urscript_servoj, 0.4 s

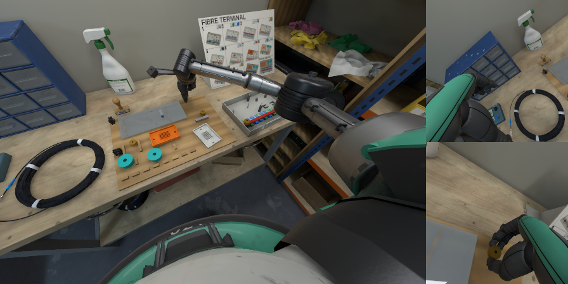R joints 74 22 -77 73 40 -70 61, 638 -71 954, 0 1 -100, 99 -12 0, 17, tips 15 30 124, 24 62 125, 6 63 125, -10 41 57, -21 40 52. L joints 94 86 -42 117 89 -105 37, 362 378 1301, 0 -1 -100, -99 -16 0, 96, tips 15 12 123, 21 -106 124, 4 -106 125, -13 -107 122, -28 -104 102. Torso joints 319. Base. Head -18 52. Camera 95 -22 1365, 54 -19 -82, -30 -95 2
servoj([1.2947, 0.3836, -1.3360, 1.2712, 0.6980, -1.2226, 1.0708]) # right
rq_move(210) # right
set_thumb([0.015, 0.030, 0.124]) # right
set_index([0.024, 0.062, 0.125]) # right
set_middle([0.006, 0.063, 0.125]) # right
set_ring([-0.010, 0.041, 0.057]) # right
set_little([-0.021, 0.040, 0.052]) # right
servoj([1.6419, 1.5047, -0.7250, 2.0376, 1.5532, -1.8331, 0.6392]) # left
rq_move(0) # left
set_thumb([0.015, 0.012, 0.123]) # left
set_index([0.021, -0.106, 0.124]) # left
set_middle([0.004, -0.106, 0.125]) # left
set_ring([-0.013, -0.107, 0.122]) # left
set_little([-0.028, -0.104, 0.102]) # left
set_torso([0.319])
set_base([0.000, 0.000, 0.0000])
set_head([-0.3074, 0.9065])

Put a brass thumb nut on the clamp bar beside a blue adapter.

servoj([1.3048, 0.5732, -1.3243, 1.4930, 0.6814, -1.4022, 1.2889]) # right
rq_move(250) # right
set_thumb([0.016, 0.041, 0.121]) # right
set_index([0.023, 0.056, 0.123]) # right
set_middle([0.006, 0.057, 0.123]) # right
set_ring([-0.010, 0.044, 0.056]) # right
set_little([-0.021, 0.042, 0.051]) # right
servoj([1.6442, 1.5021, -0.7233, 2.0356, 1.5529, -1.8368, 0.6389]) # left
set_torso([0.318])
